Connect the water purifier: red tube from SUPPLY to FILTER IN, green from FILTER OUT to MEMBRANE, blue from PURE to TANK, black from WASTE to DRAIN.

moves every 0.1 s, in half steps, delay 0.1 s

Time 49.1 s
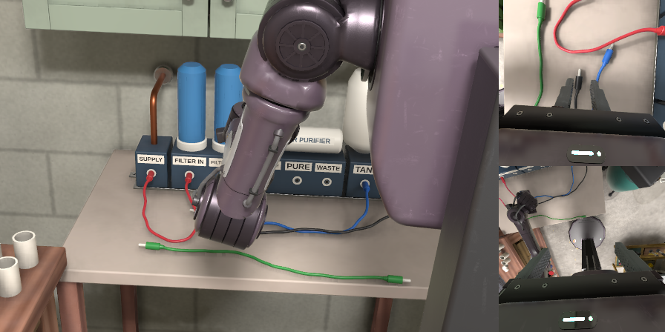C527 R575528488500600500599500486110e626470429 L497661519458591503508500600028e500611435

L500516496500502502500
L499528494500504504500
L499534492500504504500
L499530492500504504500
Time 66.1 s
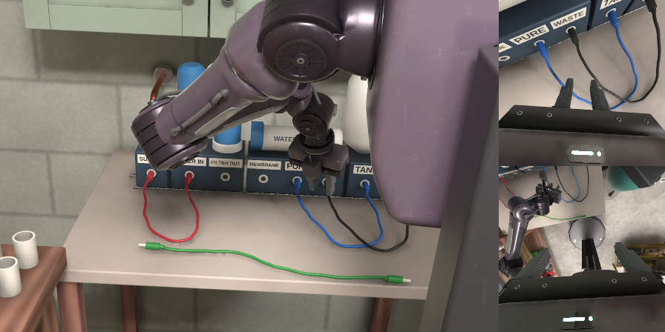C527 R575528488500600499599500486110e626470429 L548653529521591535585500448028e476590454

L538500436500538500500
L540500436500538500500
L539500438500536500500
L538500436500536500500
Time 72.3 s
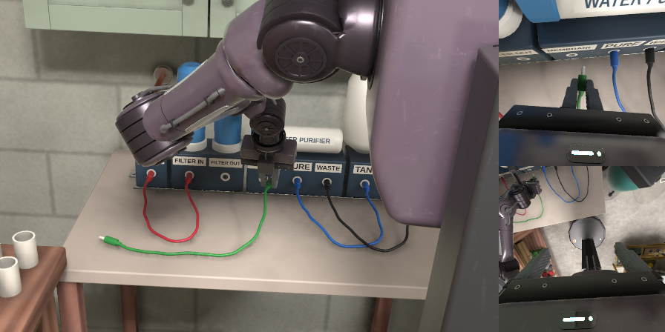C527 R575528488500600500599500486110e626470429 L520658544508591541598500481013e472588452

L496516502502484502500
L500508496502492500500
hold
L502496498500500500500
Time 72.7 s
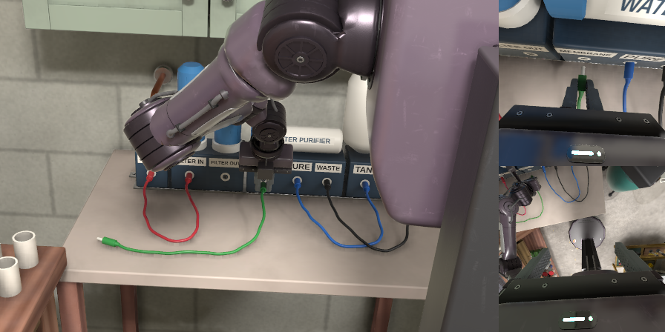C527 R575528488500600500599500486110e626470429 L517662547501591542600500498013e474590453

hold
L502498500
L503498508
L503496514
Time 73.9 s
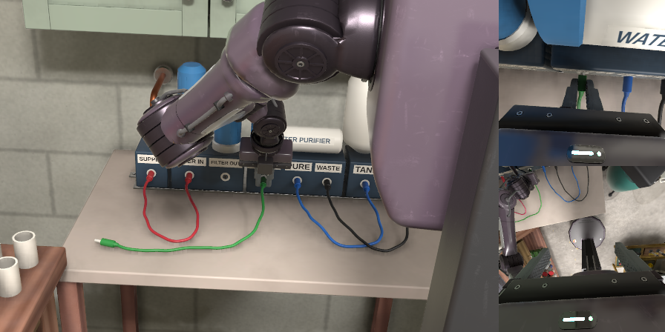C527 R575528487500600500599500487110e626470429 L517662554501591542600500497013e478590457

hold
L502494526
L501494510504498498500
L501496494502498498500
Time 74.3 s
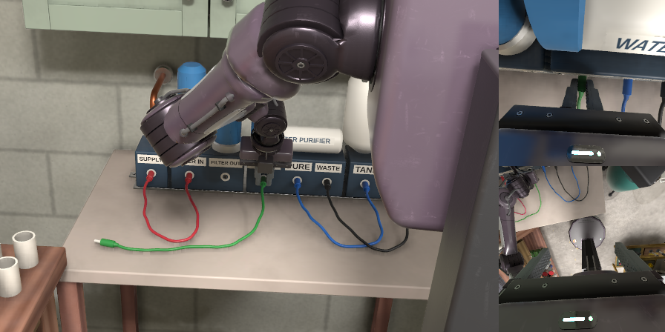C527 R575528487500600500599500486110e626470429 L517662554501591542600501497013e480590458

L501496492
L503496492
hold
hold
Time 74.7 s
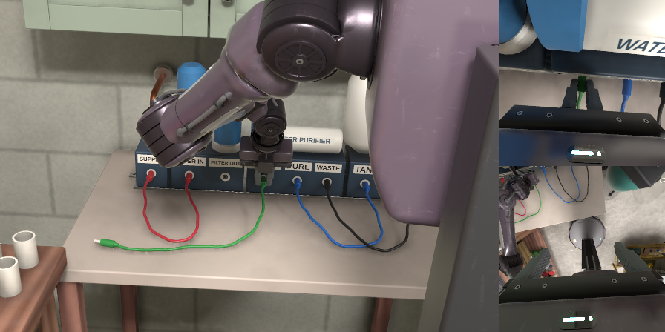C527 R575528488500600499599500486110e626470429 L517662554501591542600500498013e478590457

L503496494500500500515
hold
hold
hold
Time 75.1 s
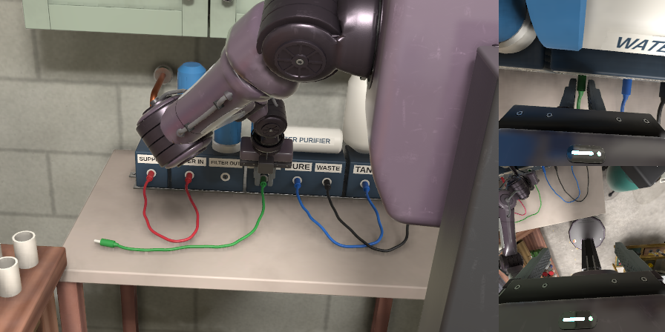C527 R575528488500600500599500486110e626470429 L517662554501591542600500498025e478590457

L500496496
L499486490500496500500
L496472480500488500500
L483460463500478502500
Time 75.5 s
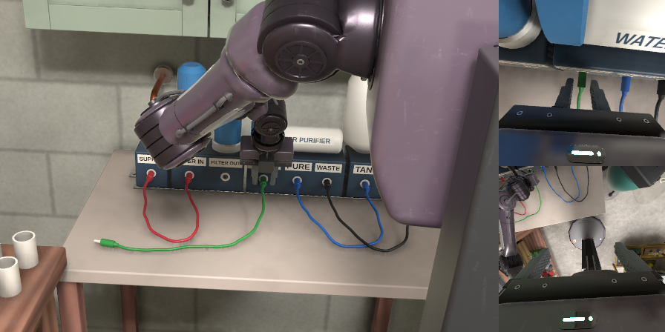C527 R575528488500600500599500486110e626470429 L517660552500591542600500501028e477590456

L465456451500470500500e476496476
L443468445500464500500e467492469
L423486443500462500500
L415496443500462500500
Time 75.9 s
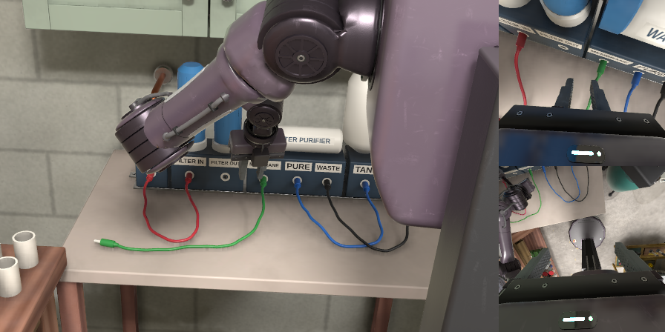C527 R575528488500600500599500486110e626470429 L507653542490590541597500524028e472589450

L413498444500464500500
L413500444498464500500
L413500444498462500500
L415500443500462502500
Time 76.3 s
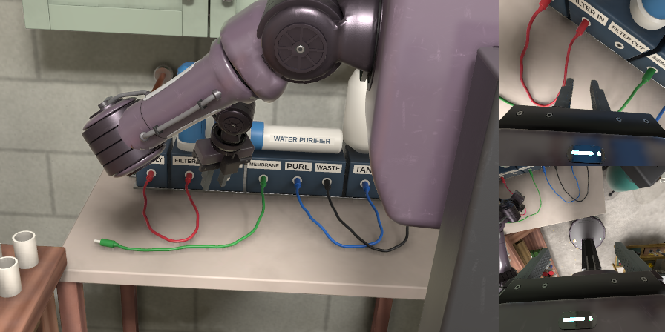C527 R575528488500600499599500486110e626470429 L487653530479591536586500551028e463586439

L413498444500462502500
L413498444500462500500
L412500442500464500500e473462468
L414500441500464500500e475460472
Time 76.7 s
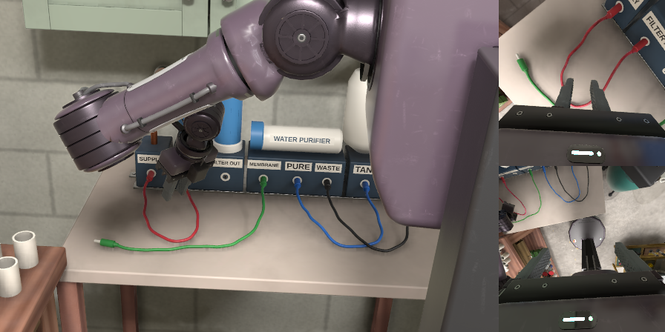C527 R575528488500600500599500486110e626470429 L467653518469591529568500573028e456580430

L414498441500462500500
L417502443498462500500
L421506447498464500500
L440518455500464502500
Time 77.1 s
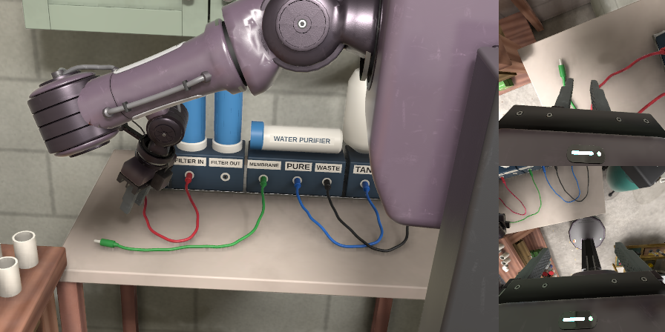C527 R575528488500600500599500486110e626470429 L448654506463591518544500590028e451571424

L459530468500466502500
L478532482500474500500
L493524493500484500500
L502512496e512522503
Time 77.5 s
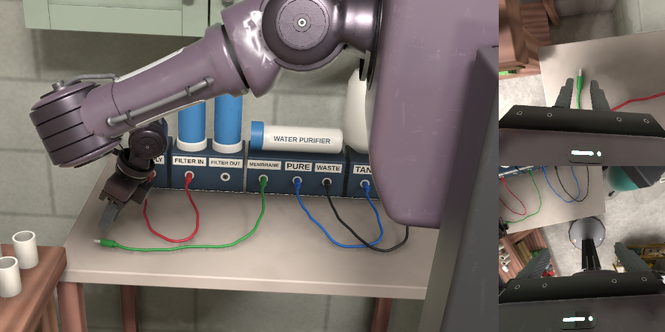C527 R575528488500600500599500486110e626470429 L440659500460591510525500597028e452574422

Le506512499
hold
hold
L502508498
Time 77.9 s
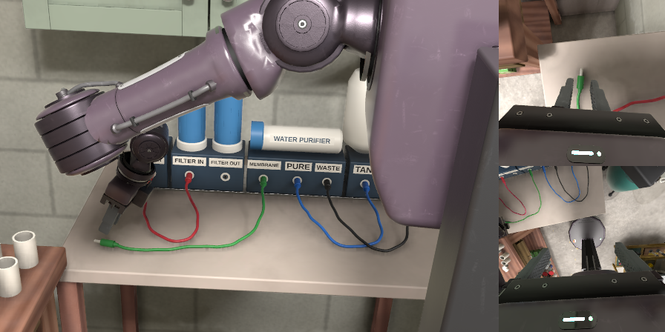C527 R575528488500600500599500486110e626470429 L440661500459591509522500598028e454577422

L500520498500500502500
L500528498
L502532498502502504500
L502530496
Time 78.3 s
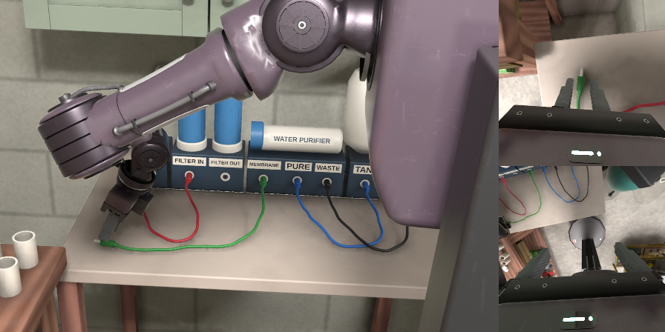C527 R575528488500600500599500486110e626470429 L439666500458590509522501598028e455578422

L502522496
L502510498
hold
hold
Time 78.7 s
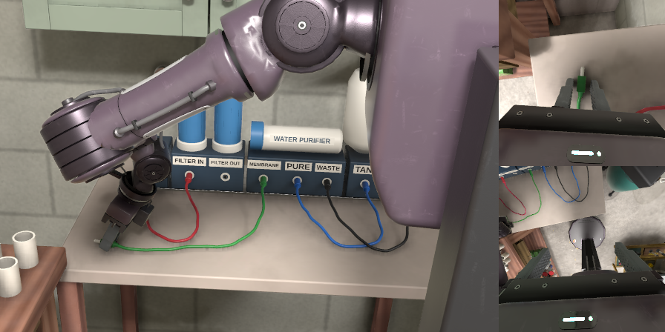C527 R575528488500600500599500486110e626470429 L439671500457590510523500597028e455579422

L502498498500500500472
hold
hold
hold
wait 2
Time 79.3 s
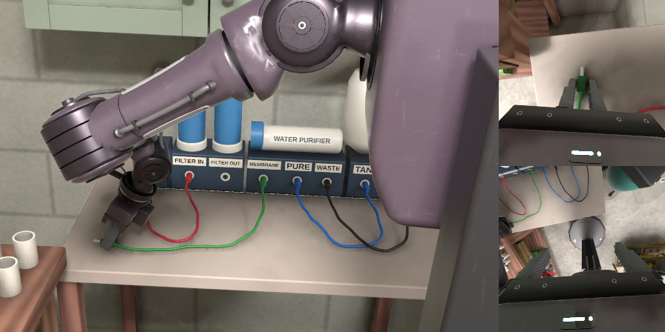C527 R575528488500600500599500486110e626470429 L439671500457590510523500597014e455579422

L502494498
L502480498500504502500
L502464500500510500500
L511446509500520500500
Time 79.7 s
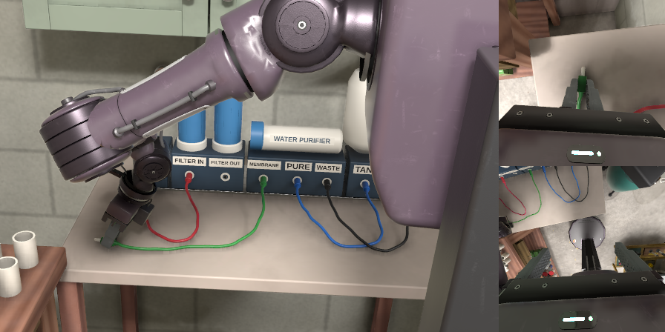C527 R575528488500600500599500486110e626470429 L440670500457590510523500597013e455578421

L522434518500528500500e478456504
L539448533500534500500
L552470545500538500500
L561486553500538500500
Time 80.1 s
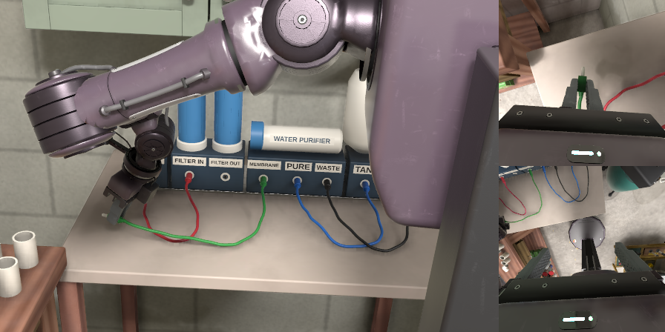C527 R575528488500600500599500486110e626470429 L443659503460590517539500592013e451571422

L563494555500536498500
L565498554500536498500
L565498554500538500500
L565496554500538500500
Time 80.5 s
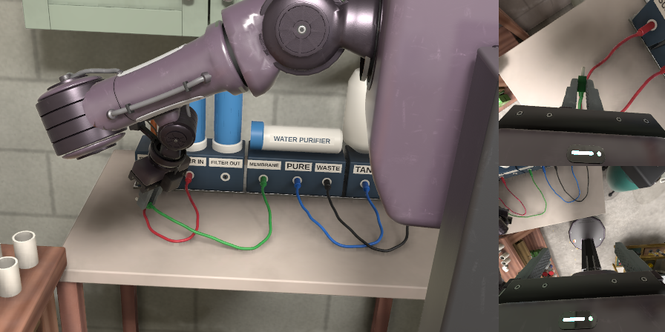C527 R575528488500600499599500486110e626470429 L458657517468590528567500575013e453574427

L567496554500538498500
L567496554500538500500
L567498554502536500500
L565498552500536498500
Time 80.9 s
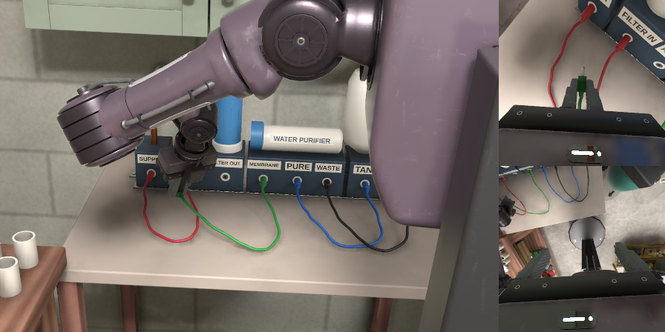C527 R575528488500600500599500486110e626470429 L472656530477590536586501552013e458580434

L565498552500538498500
L565498550500538500500
L560502547500536500500
L547510536500536500500
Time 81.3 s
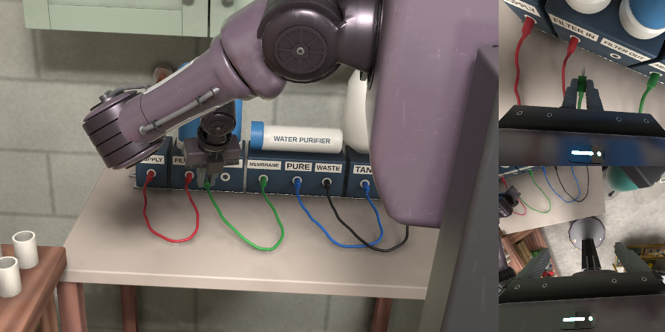C527 R575528488500600500599500486110e626470429 L487657542489591541597500525013e463584443

L536518525500534500500
L521520510500526500500
L508516501502516500500
L500508496
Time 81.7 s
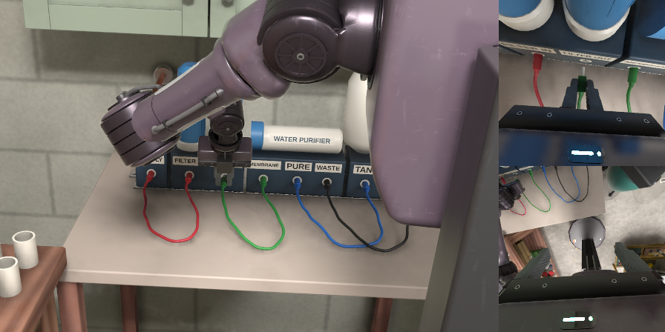C527 R575528488500600500599500486110e626470429 L494660548499591542600500503013e467586448

L500502496500502500500
hold
hold
L505496506
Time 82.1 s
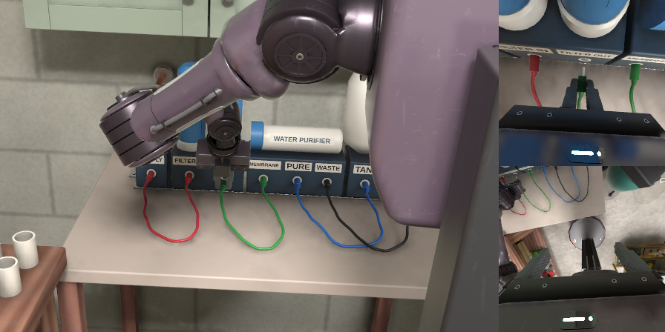C527 R575528488500600500599500486110e626470429 L494662548501590543600500498013e467586448

L505496514
L504496518
L502496522
L502496522
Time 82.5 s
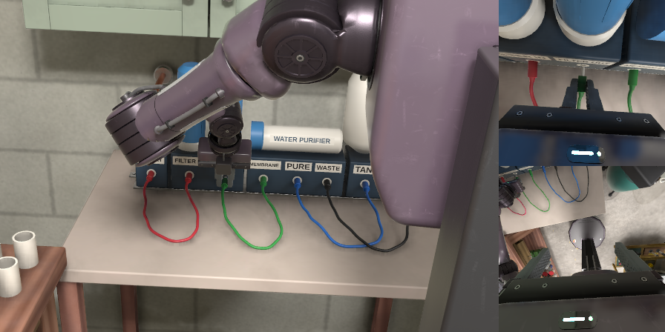C527 R575528488500600500599500486110e626470429 L495662551501591542600500498013e469586450

L502496524504500500500
L502494524506500499500
L502494526506498499500
L501494532
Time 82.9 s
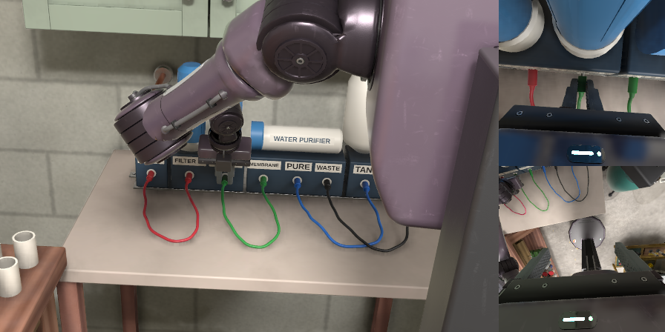C527 R575528487500600500599500487110e626470429 L495662554501591542600500497013e471587453

L501494532508498499500
L503494528
L502494526
L501494510506498499500
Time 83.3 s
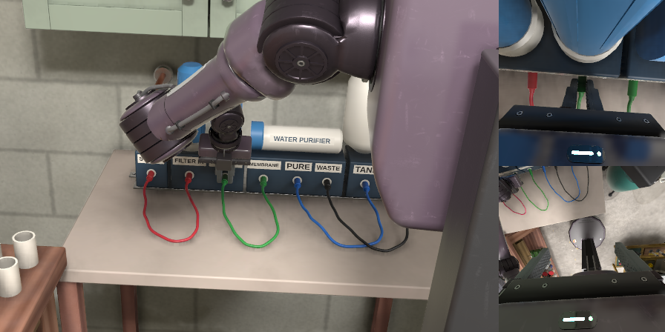C527 R575528487500600500599500487110e626470429 L495662555500591542600501498013e473587455

L501496494502498498500
L501496492
L503496492502500500500
hold
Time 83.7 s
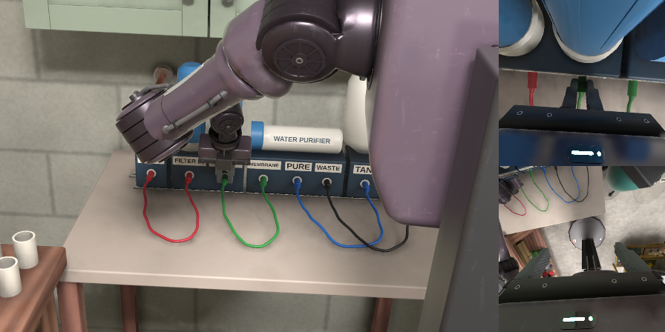C527 R575529489500600499599500486110e626470429 L495662555501591542600500498013e471587453

hold
L503496494500500500523
hold
hold
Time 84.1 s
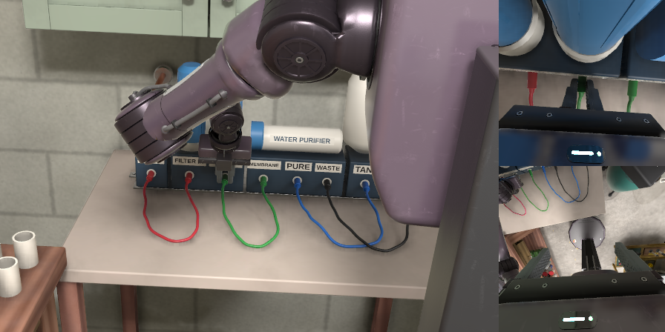C527 R575528488500600499599500486110e626470429 L495662555501591542600500498013e471587453

hold
hold
hold
L502496498
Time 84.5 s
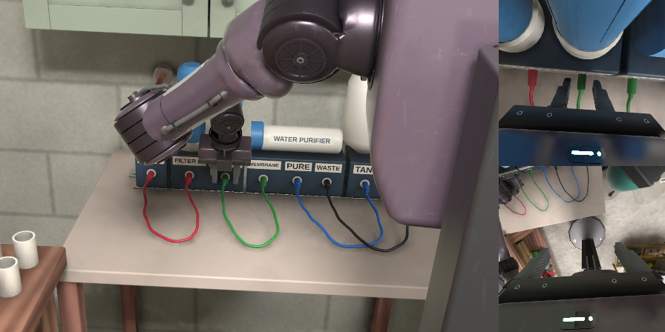C527 R575528487500600500599500486110e626470429 L495661554501591542600500498036e471587452

L501488494
L501476486
L502456476e479484490
L501440464e470476485
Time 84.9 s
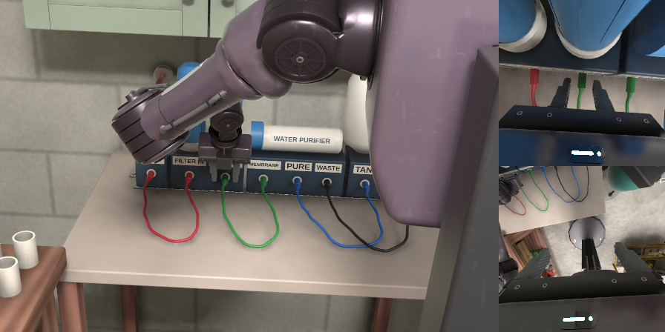C527 R575528488500600499599500486110e626470429 L495659553501591542600500498036e470586451

L499436448
L500442436
L502452432
L502460436
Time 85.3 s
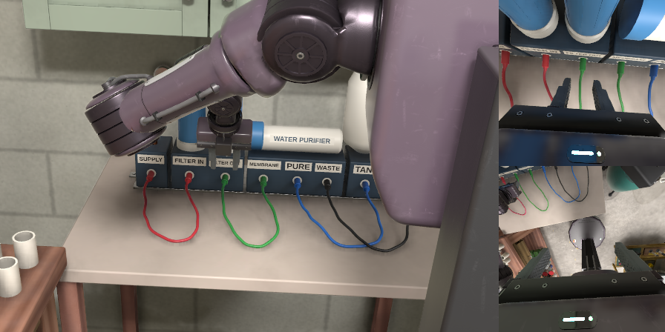C527 R575528488500600499599500486110e626470429 L495647543501591542600500498036e461580445

L502472452
L501484470
L501492486
hold
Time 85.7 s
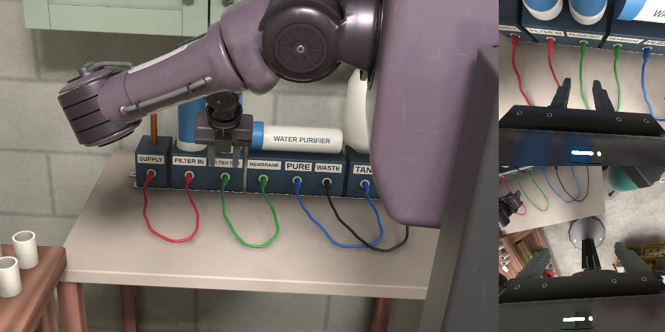C527 R575528488500600500599500486110e626470429 L495640532501591542600500498036e455574439

hold
hold
hold
L502498496
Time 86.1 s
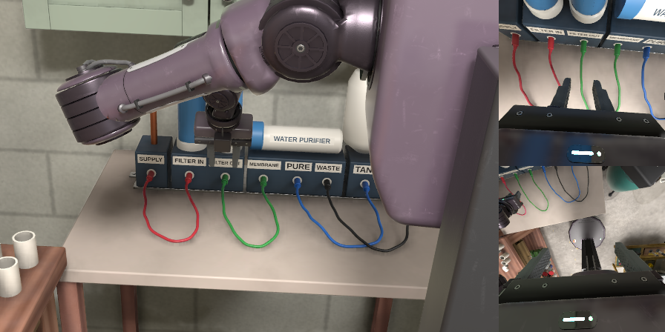C527 R575528488500600499599500486110e626470429 L495640532501591542600500498036e455574438

hold
hold
hold
hold
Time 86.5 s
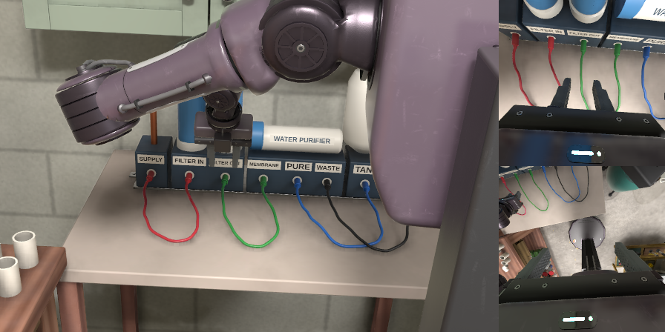C527 R575528488500600500599500486110e626470429 L495640532501591542600500498036e455574438

hold
hold
hold
hold
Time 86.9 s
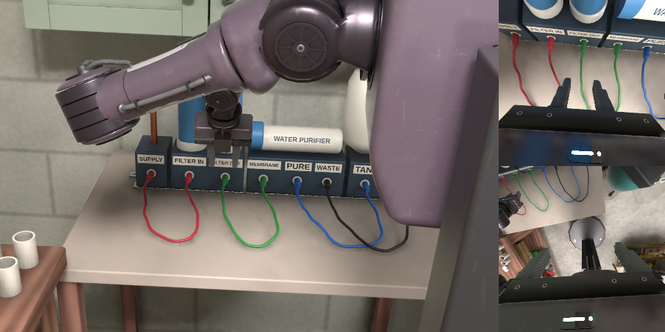C527 R575528488500600500599500486110e626470429 L495640532501591542600500498036e455574438

done
